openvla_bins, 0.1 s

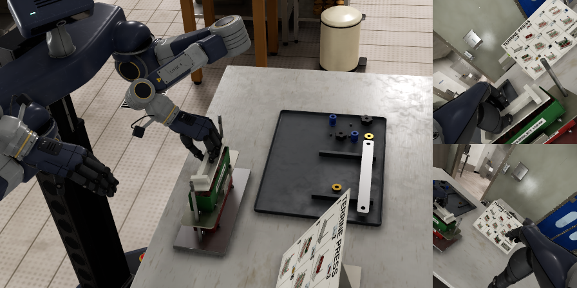R -258 85 1129, 29 75 60, 95 -14 -28, 96, tips 15 -12 123, 21 106 124, 4 106 125, -13 107 122, -28 104 102. L -22 35 1468, 36 74 57, -87 5 49, 9, tips 15 -32 124, 21 -57 125, 4 -56 125, -12 -55 121, -28 -53 109. Base. Camera 1151, -10 -76 -64

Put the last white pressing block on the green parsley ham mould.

128 128 128 128 128 128 255 128 128 128 128 128 128 128 128 128 128 128 128 128 128 128 129 130 130 127 127 129 0 128 128 128 128 128 128 128 128 128 128 128 128 128 128 128 128 128 128
